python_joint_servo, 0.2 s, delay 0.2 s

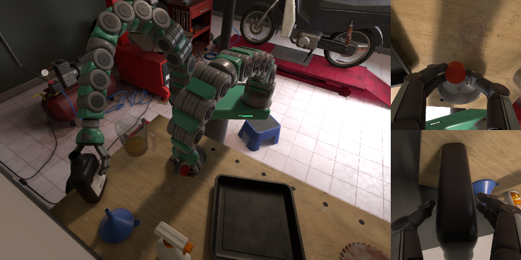R joints 28 6 23 28 -20 5 -128, 629 -532 110, 73 -1 -68, 2 100 0, 75, tips 0 -46 146, 12 46 147, -12 46 147. L joints -29 18 -3 7 8 33 101, 609 -196 89, -11 -2 -99, -41 -91 7, 30, tips 0 25 145, 12 -22 146, -12 -22 146. Camera 1034 -179 740, -69 3 -72, 1 100 2
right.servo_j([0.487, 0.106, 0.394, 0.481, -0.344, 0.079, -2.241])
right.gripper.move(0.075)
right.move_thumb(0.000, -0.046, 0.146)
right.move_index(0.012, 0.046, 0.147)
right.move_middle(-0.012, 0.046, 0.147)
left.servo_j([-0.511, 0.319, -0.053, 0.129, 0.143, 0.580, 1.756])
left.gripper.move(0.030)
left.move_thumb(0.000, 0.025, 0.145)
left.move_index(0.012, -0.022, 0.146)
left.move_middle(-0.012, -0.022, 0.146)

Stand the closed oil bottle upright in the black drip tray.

right.servo_j([0.468, 0.116, 0.396, 0.478, -0.345, 0.070, -2.239])
right.gripper.move(0.064)
right.move_thumb(0.000, -0.042, 0.146)
right.move_index(0.012, 0.039, 0.147)
right.move_middle(-0.012, 0.039, 0.147)
left.gripper.move(0.015)
left.move_thumb(0.000, -0.005, 0.133)
left.move_index(0.012, 0.003, 0.135)
left.move_middle(-0.012, 0.003, 0.136)
